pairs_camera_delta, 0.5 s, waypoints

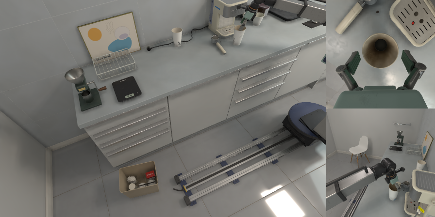R 607 -640 1451, -22 52 82, 37 -74 57, 96. Base. Camera 1815, -10 -64 -76

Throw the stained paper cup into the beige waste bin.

position x=-9 y=+20 z=+31
